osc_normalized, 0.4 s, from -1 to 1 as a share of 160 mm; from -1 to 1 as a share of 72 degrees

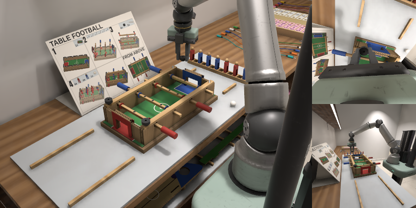R 528 -277 141, 0 -1 -100, -95 -32 0, 25. Base. Camera -189 637 715, 57 -59 -57, -74 -67 -4

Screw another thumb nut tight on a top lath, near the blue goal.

[0.142, 0.166, 0.107, 0.001, 0.006, 0.272, 0.72, 0.000, 0.000, 0.000]
